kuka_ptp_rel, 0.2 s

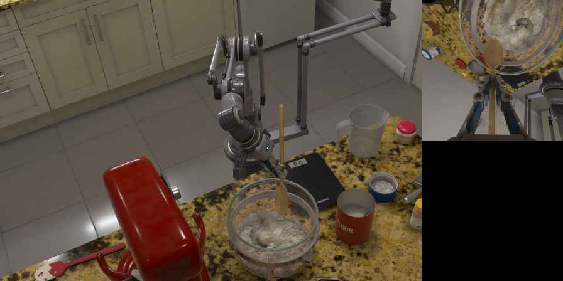R joints 21 9 75 28 95 -149, 422 -47 1213, 10 46 -88, -76 -54 -37, 9. Camera 1372 -409 2345, -70 14 -70, 29 95 -9

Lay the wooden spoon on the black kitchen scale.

PTP_REL {A1 -6.79, A2 -4.89, A3 -4.47, A4 -3.92, A5 -6.74, A6 2.37}
GRIP(0.0)
